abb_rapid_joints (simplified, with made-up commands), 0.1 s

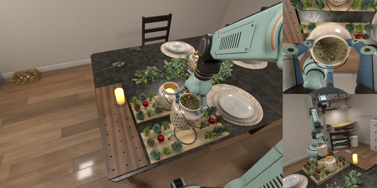R joints 22 -6 120 4 58 95, 309 -122 300, -1 0 -100, -48 -88 0, 91, tips 0 -53 146, 47 27 146, -46 27 147. Torso joints 250. Base. Head -18 48. Camera 49 185 736, 64 -21 -74, -31 -95 0
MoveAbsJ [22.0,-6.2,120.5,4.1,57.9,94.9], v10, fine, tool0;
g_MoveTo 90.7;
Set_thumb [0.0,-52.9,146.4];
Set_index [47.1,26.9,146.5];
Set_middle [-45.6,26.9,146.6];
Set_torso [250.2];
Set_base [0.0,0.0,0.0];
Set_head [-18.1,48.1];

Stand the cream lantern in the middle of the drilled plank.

MoveAbsJ [27.4,-5.3,123.6,4.5,54.3,89.0], v300, fine, tool0;
g_MoveTo 75.7;
Set_thumb [0.0,-19.4,138.8];
Set_index [3.2,1.4,130.6];
Set_middle [-2.1,4.3,131.6];
